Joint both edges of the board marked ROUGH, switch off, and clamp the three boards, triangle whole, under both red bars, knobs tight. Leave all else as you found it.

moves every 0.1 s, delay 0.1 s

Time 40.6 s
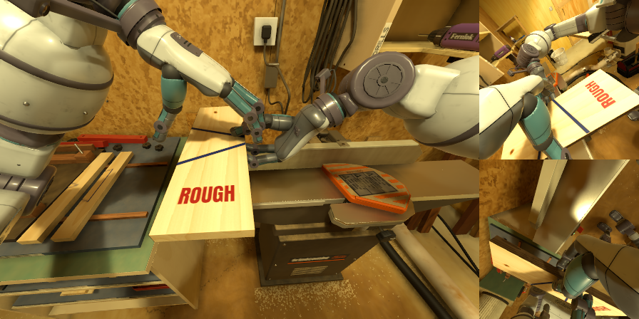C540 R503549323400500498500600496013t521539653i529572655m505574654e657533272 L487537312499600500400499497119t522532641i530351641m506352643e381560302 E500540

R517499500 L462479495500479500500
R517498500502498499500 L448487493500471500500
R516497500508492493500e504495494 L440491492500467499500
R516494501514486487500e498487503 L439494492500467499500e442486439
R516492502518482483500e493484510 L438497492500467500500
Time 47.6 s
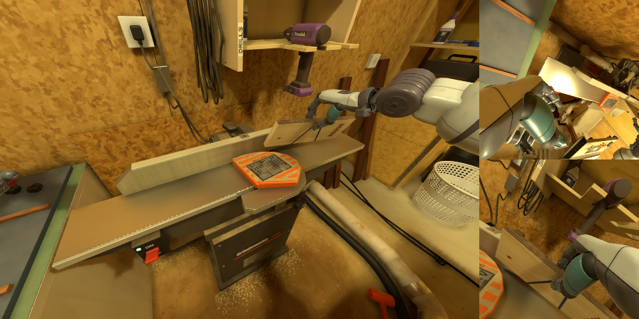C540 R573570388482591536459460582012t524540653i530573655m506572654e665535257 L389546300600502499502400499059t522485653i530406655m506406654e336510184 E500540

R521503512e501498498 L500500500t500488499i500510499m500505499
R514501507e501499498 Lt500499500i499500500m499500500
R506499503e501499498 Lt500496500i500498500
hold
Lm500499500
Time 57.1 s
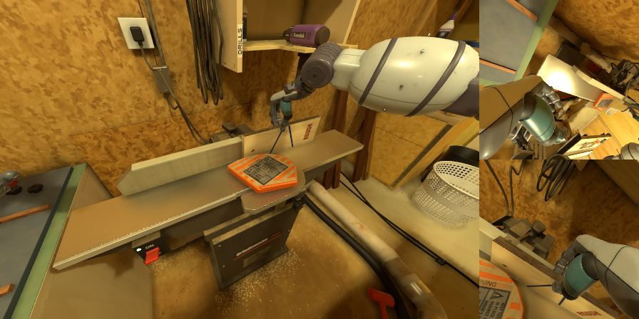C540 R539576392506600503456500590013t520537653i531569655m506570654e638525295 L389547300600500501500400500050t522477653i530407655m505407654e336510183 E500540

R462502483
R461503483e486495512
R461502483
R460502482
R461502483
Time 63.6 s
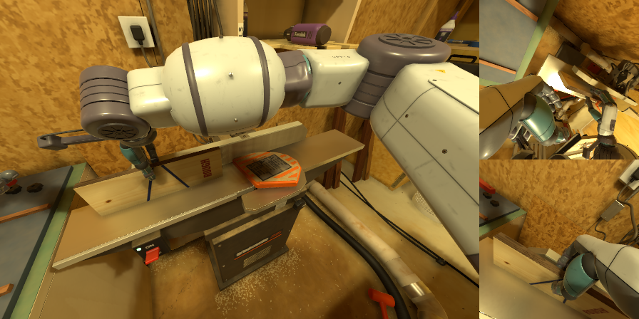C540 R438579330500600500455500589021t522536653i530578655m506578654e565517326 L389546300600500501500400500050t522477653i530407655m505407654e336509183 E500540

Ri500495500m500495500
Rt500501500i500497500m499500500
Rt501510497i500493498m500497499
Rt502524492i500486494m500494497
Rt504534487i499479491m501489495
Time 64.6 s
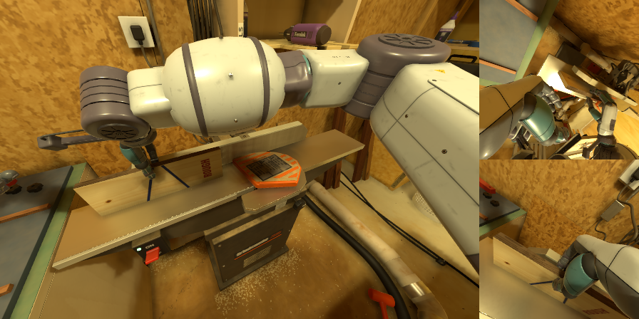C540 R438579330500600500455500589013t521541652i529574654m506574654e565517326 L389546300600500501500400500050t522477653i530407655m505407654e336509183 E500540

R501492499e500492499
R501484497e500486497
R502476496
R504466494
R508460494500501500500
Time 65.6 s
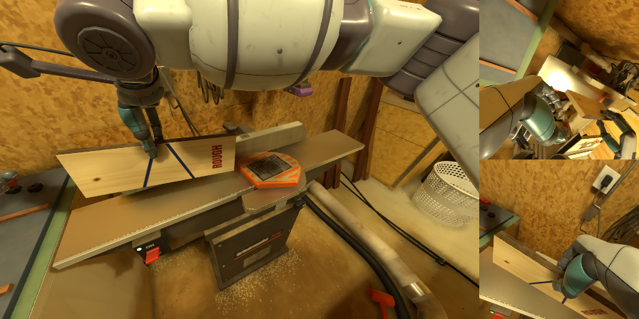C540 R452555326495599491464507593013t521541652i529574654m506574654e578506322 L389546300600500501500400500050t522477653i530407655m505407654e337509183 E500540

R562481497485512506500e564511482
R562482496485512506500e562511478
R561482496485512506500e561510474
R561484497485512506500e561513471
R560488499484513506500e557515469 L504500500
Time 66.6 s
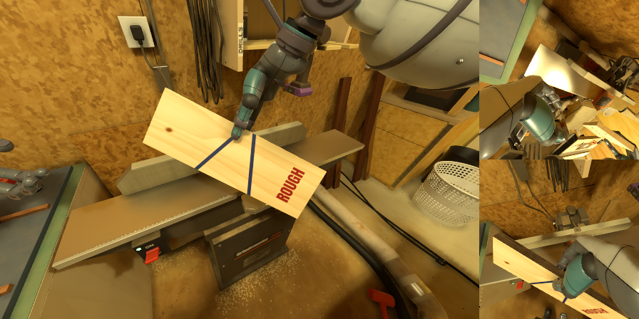C540 R502543324453573451501556583013t521541652i528574654m506574654e633521299 L406547302600500504500400500050t522477653i530407655m505407654e336510184 E500540

R522507506475521512500 L557501506500496500500
R522508507475521512500 L557501506500496500500e494513519
R522509506475521512500 L557502506500496500500e493517523
R521509506475521512500 L557502506500495500500e493522527
R521509505475521512500 L557502506500496500500e493527535
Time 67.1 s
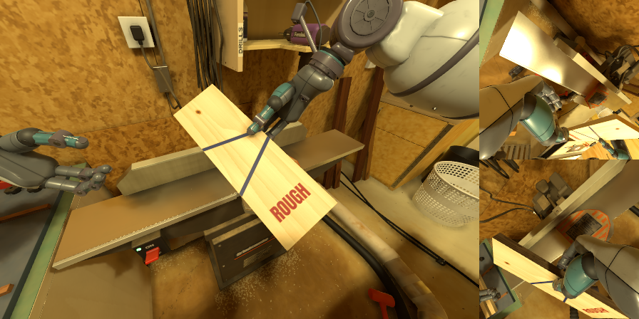C540 R511546327422538450512587549013t521541653i528574654m506574654e646533287 L434548306599500511500400500050t522477653i530407655m505407654e333515192 E500540

R520509505476521512500 L557501507500496500500e492537541
R519508505477520511500 L557502507500496500500
R515507503480517509500 L555502507500496499500
R512505502484513508500 L553501506500496499500
R508504501489509506500 L553501506500496499500e514563568
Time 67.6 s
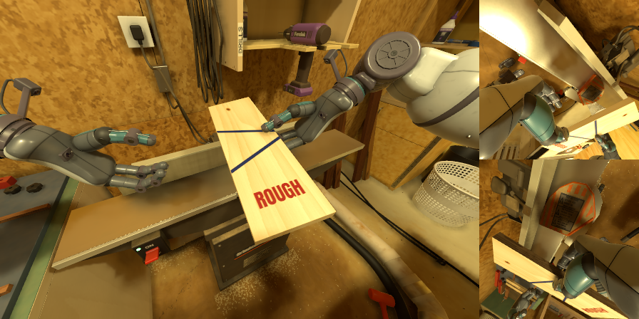C540 R519549330404507471505599510013t521541653i528574654m506574654e657541273 L462549310599500517500400500050t522477653i530407655m505407654e331536215 E500540

R506502501493506504500 L554501506500496500500e521554572
R503501500496503502500 L540501505500497500500
L519501502
hold
hold
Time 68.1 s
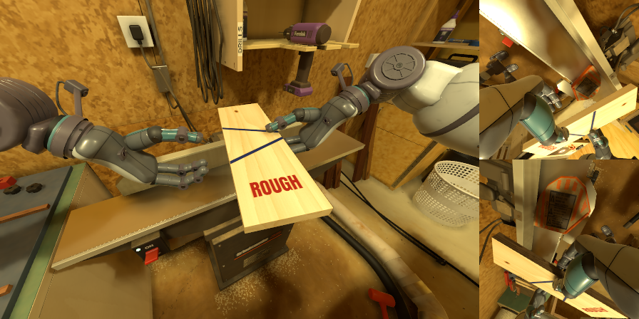C540 R521550331402501479501600500013t521541653i528574654m506574654e660543268 L480549312598500521500400500050t522477653i530407655m505407654e337559242 E500540

R499499499500500501500
hold
R501500501
hold
hold
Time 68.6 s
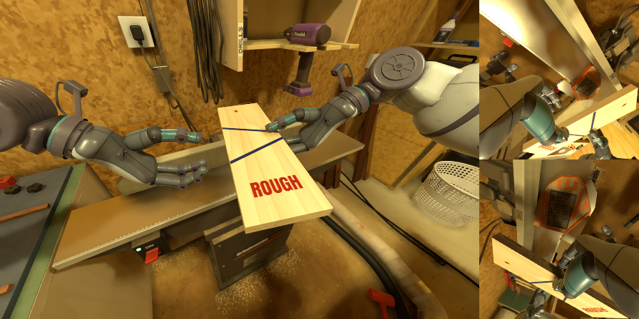C540 R521550331402500478500600500013t521541653i528574654m506574654e660543268 L480549312598500522500400500050t522477653i530407655m505407654e337558242 E500540

L499500499
hold
hold
hold
hold
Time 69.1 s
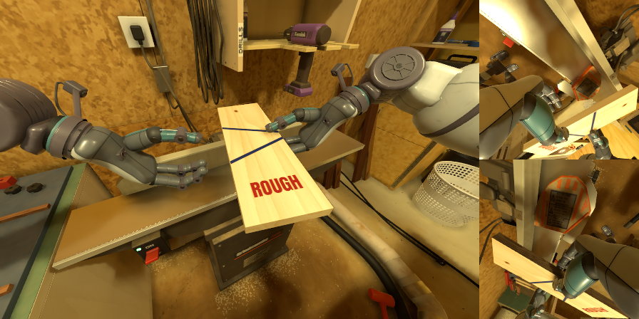C540 R521550331402500478500600500013t521541653i528574654m506574654e660543268 L480549312598500522500400500050t522477653i530407655m505407654e337558242 E500540

hold
hold
hold
hold
hold
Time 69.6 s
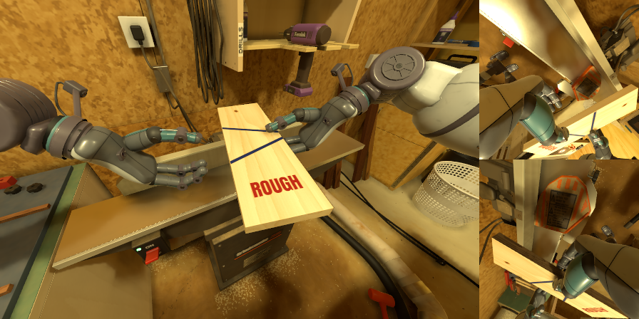C540 R521550331402500478500600500013t521541653i528574654m506574654e660543268 L480549312598500522500400500050t522477653i530407655m505407654e337558242 E500540

hold
hold
hold
hold
hold
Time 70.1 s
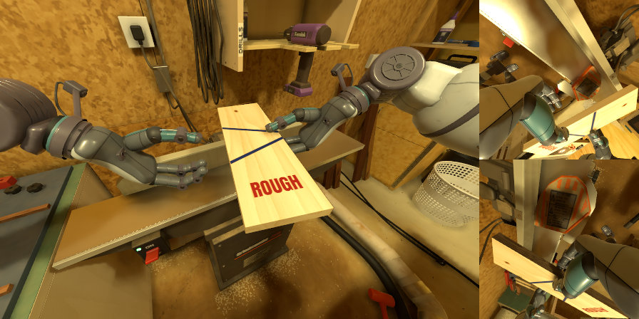C540 R521550331402500478500600500013t521541653i528574654m506574654e660543268 L480549312598500522500400500050t522477653i530407655m505407654e337558242 E500540

hold
hold
hold
hold
hold
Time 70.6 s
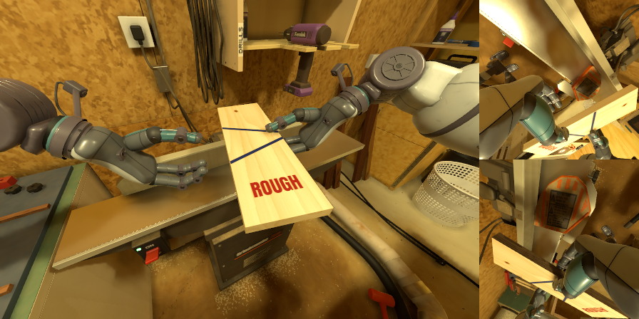C540 R521550331402500478500600500013t521541653i528574654m506574654e660543268 L480549312598500522500400500050t522477653i530407655m505407654e337558242 E500540

hold
hold
hold
hold
L514502503501500498500
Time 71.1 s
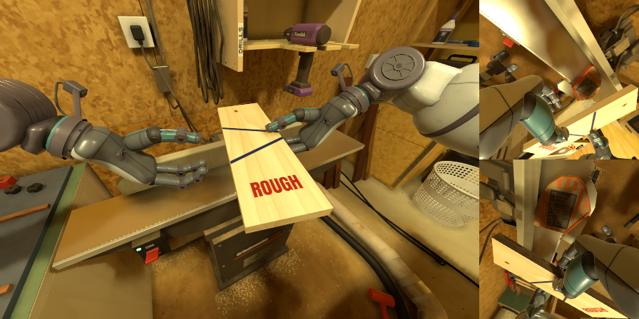C540 R521550331402500478500600500013t521541653i528574654m506574654e660543268 L480549312598500522500400500050t522477653i530407655m505407654e337558242 E500540

L528504506502501497500
L536505507501502496500
R501500501499500501500 L532504507501501497500
L523501504501501498500e511503523
L513499501e501486511
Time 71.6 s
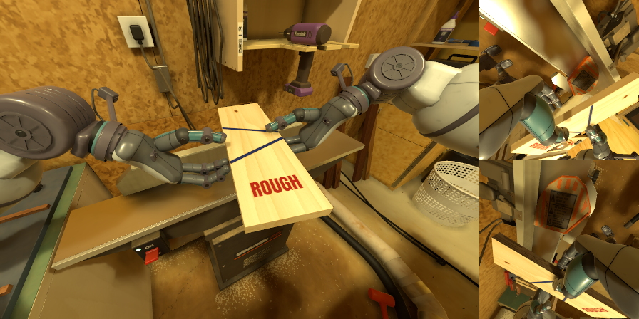C540 R521550331402500478500600500013t521541653i528574654m506574654e660543268 L493551315598495520495400498050t522477653i530407655m505407654e344567255 E500540

L506499501e496476504
L506500500e495471503
L508499501e496463505
R500499500 L508499501e496459504
L504499502e495464500
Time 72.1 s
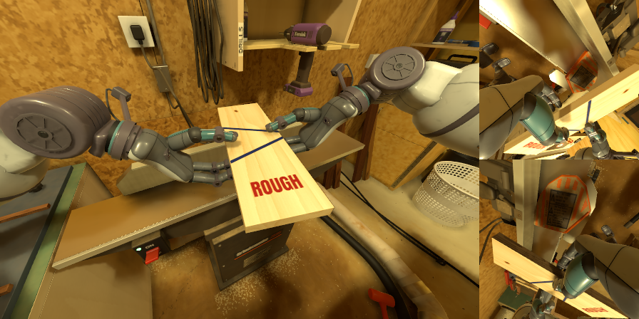C540 R521549331402500478500600500013t521541653i528574654m506574654e660543268 L498550315598494519495400497050t522477653i530407655m505407654e344556259 E500540

L500500501500499500500e496479497
hold
hold
hold
hold
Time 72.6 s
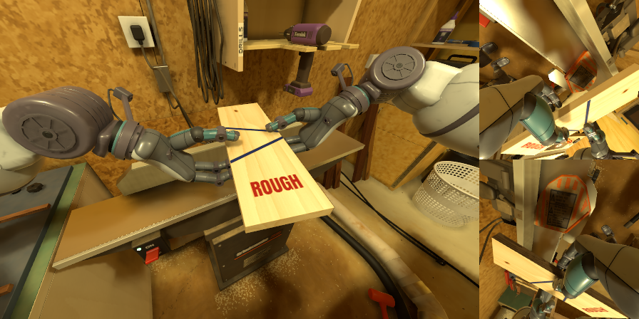C540 R521549331402500478500600500013t521541653i528574654m506574654e660543268 L498551316598494520495400497050t522477653i530407655m505407654e343547259 E500540

hold
hold
L501499500e500494501
Le499492500
hold
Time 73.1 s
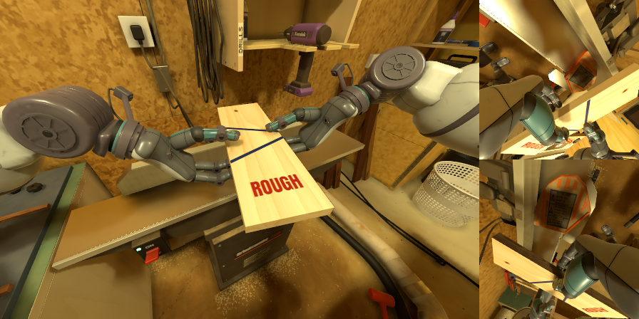C540 R521549331402500478500600500013t521541653i528574654m506574654e660543268 L499550316598494520495400497050t522477653i530407655m505407654e343546259 E500540

hold
hold
hold
Lt500496500i500504500m500504500
Lt500495500i500505500m500505500
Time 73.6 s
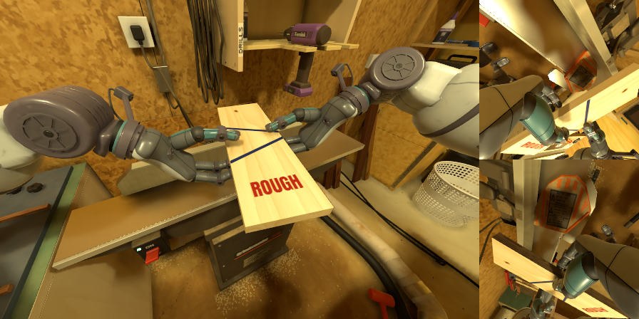C540 R521550331402500478500600500013t521541653i528574654m506574654e660543268 L499550316598494520495400497049t522477653i530407654m506407654e342545259 E500540

hold
Lt500496500i500505500m500505500
Lt500497500i500505500m500505500
Lt500497500i500505500m500505500
Lt499496500i500505500m500505500
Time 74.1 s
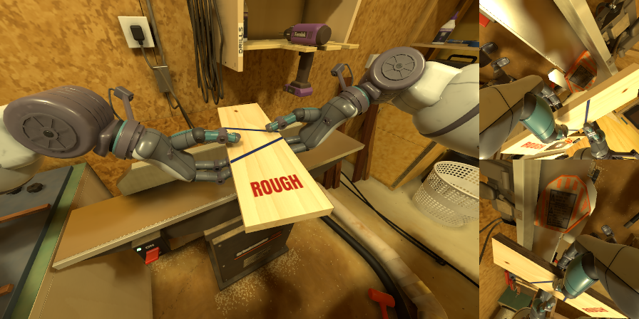C540 R521549331402500478500600500013t521541653i528574654m506574654e660543268 L499550316598494520495400497036t522471653i530415655m506415654e342545259 E500540

Lt499496500i500505500m500505500
Lt500496500i500505500m500505500
Lt500496500i500505500m500505500
Lt500496500i500505500m500505500
Rt505531488m500487494 Lt500496500i500505500m500505500
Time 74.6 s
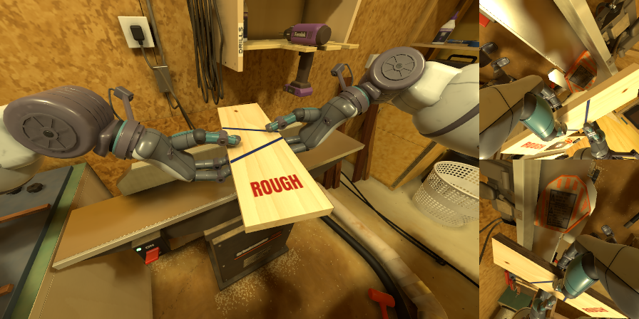C540 R521549331402500478500600500013t521541653i528574654m506574654e660543268 L499550316598494520495400497021t521465653i530423655m506423654e342545259 E500540

Lt500495500i500505500m500505500
Lt500495500i500505500m500505500
Lt500498499i500502499m500501499
Lt501485495i500510496m501504497
Lt503472490i500517493m501508496
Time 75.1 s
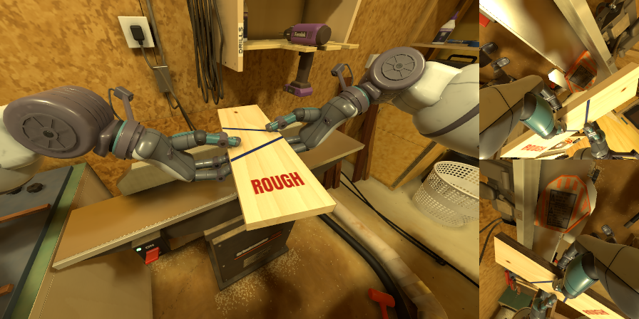C540 R521549331402500479500600500013t521541653i528574654m505574654e660543268 L499551316598494520495400497015t522462653i530426655m506427654e342545259 E500540

Lt504466487i499522491m501511495
hold
Li499523491m500511495
hold
hold
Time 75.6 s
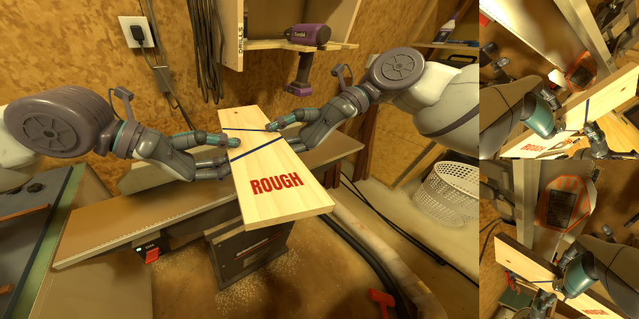C540 R521549331402500479500600500013t521541653i528574654m505574654e660543268 L499551316598494520495400497013t522460653i529427654m506427654e343545259 E500540

hold
R500500500500500500500t503524491i501484494m501491496
Rt501508498i501494499m500497499
Rt500499500i499500500m500501500
Ri499501500
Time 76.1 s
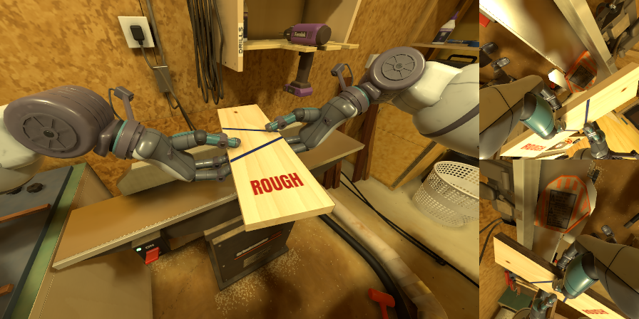C540 R521550331402500479500600500014t521540653i529574655m505574654e660543268 L499551316598495520495400497013t522460653i529427655m505427654e343545259 E500540

Rm500501500
Rt500500499i500501500
Rt500497500i500502500m500503500
Rt500493500i500507499m500507499
Rt500490500i501511499m501512499
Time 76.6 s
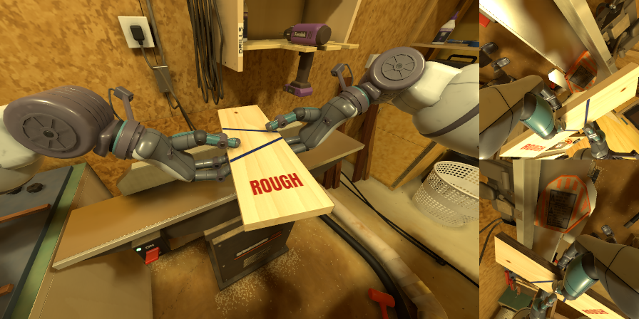C540 R521550331402500479500600500020t521537653i528578655m504578654e660543268 L499551316598495520495400497013t522460653i529427655m505427654e342545259 E500540

Rt500490500i502515499m501512500
Rt500490501m501511501
Ri501506501
hold
hold
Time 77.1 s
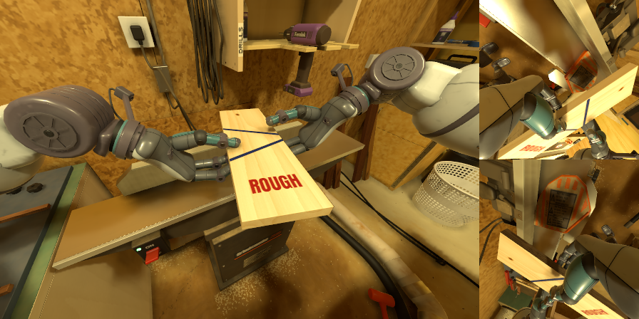C540 R521549331402500479500600500050t521523654i530594655m506593654e660543268 L499551316598495520495400498013t522460653i529427655m505428654e343545259 E500540

hold
hold
hold
hold
R504500500
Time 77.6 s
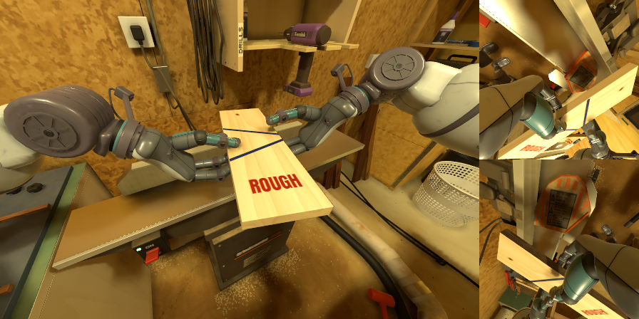C540 R521549331402500479500600500050t521523654i530593655m506593654e660543268 L499551316598495520495400498013t522460653i529427655m505428654e343545259 E500540

R522500504 Lt502468487i500523490m501510496
R542500508501499499500e512496478
R555500505503498498500e515494470
R557499498506495495500e515493469
R555499487512490490500 L501498499501502501500
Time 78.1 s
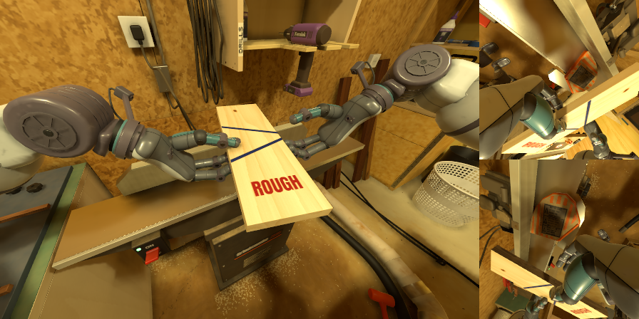C540 R538550333403502477502600502050t521523654i530593655m506593654e664542260 L499551316598495520495400498013t522461653i532428654m506427654e342545259 E500540

R552499477518484485500 L501497500502503504500
R550499470522482482500 L502494501505506508500
R550500466523481481500 L504492500507508513500
R550500465523481481500 L507490499509512518500
R550499464523480481500 L509487500511514522500
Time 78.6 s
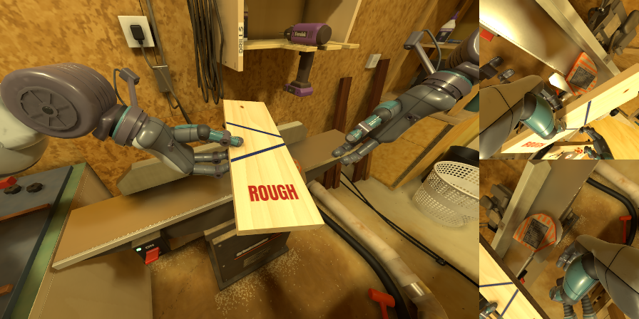C540 R565551320416537459522590537051t521523654i530593655m506594654e671538244 L500549315599508511509401491013t522461653i532428654m506427654e345543264 E500540

R550500465523481480500 L510485500513516525500e529470544
R550500464523481480500 L510485500514517526500e534464544
R549500463522481481500 L511486500514517526500e537461542
R549500461522481481500 L512488502513517527500
R548501461522481481500e500499424 L513489504513517527500
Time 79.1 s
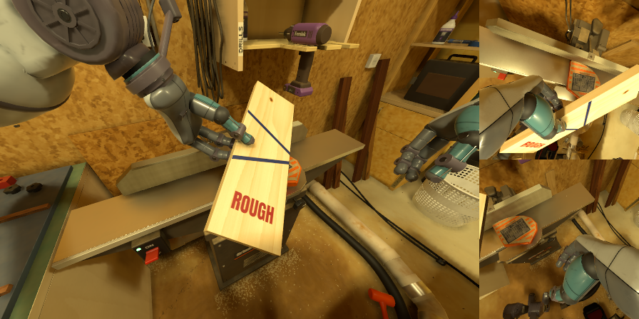C540 R591553302448576460527559576051t521523654i530593655m506594654e676534218 L504545315587549490543417464013t522461653i532428654m506427654e359528285 E500540

R548502462522482481500e495504416 L515492507514516527500
R548502462522482482500e487509412 L517495511514514525500t503467487
R547503462521482482500e480513407 L518498516515512524500
R545503462521483483500e471520408 L520503523515509522500
R544503463520483484500e463525410 L522507530516507521500
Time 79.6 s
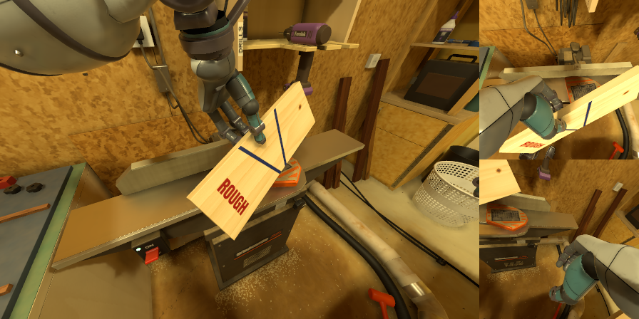C540 R617555285486598484511518598051t521523654i530593655m506594654e672537176 L510544320553584488559452435013t522461653i532428654m506427654e383510302 E500540

R532503474515488488500e469523435 L524511537516507521500e553476521
R516502488e484513470 L526514540517507522500e555464514
L526515543518508523500e557457508
L526518544518508523500e559467508
R500500500 L526517543518508522500e560481510
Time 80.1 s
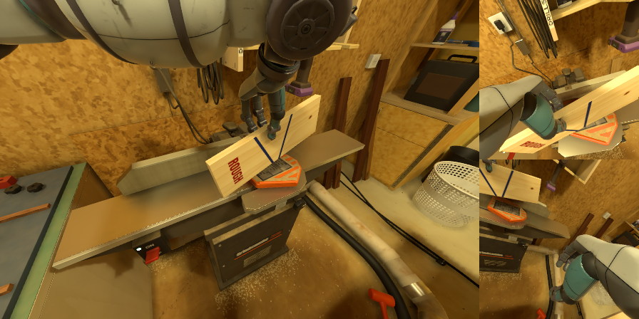C540 R628556277500600500499500600051t521523654i530593655m506594654e661545150 L521552342514599509559500419013t522461653i532428654m506427654e415491312 E500540

R500499499500500500500 L527516540518508522500e562486509
L530516538518507521500t505467486e564489507
L533516536517507520500e565492505
R500500500 L538515536512505514500e561501505
L542515537507503507500e552510506
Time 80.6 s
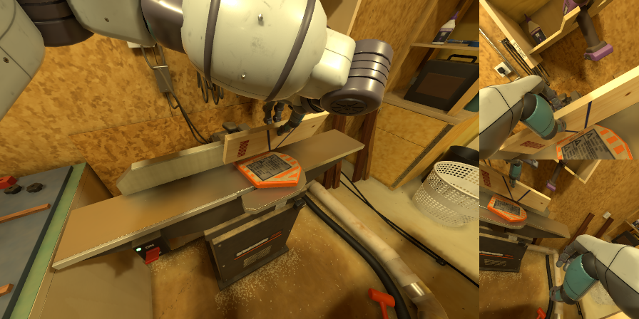C540 R628556277500600500499500600051t521523654i530593655m506594654e661545150 L533560361484593533543536417013t522460653i532428654m506427654e440487315 E500540

L546513536e547516506
L548511534e544531510
L551510531e540549514
L552512530e539561514
L551512529e541563510
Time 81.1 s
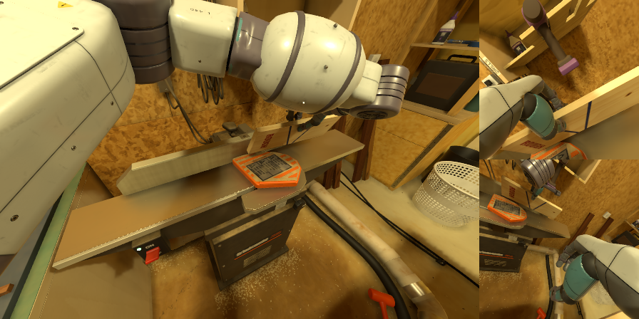C540 R628556277500600500499500600051t521523654i530593655m506594654e661545150 L556566378481592535541540418013t522460652i532428654m506427654e464499320 E500540

L549511528e543561504
L543509525e542546498
L536508520e537525493
L526504514
L516502509
